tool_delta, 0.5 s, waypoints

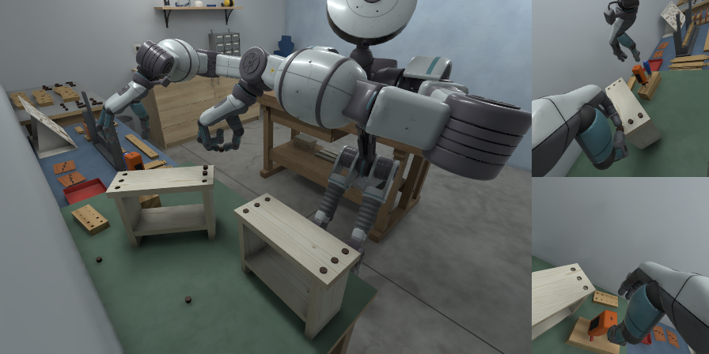R -436 352 803, -9 100 2, -84 -6 -54, 70, tips 21 13 153, 30 103 155, 6 103 155. L -129 350 693, -1 100 0, 99 1 11, 2, tips 24 -40 133, 27 -71 136, 9 -55 81. Base. Camera 646, 0 53 85, 100 0 0

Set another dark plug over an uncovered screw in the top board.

R499500500500500499501t499500500i500500500m500500500 L461452544500500497498t500497499i501503499m500500500 B500500500
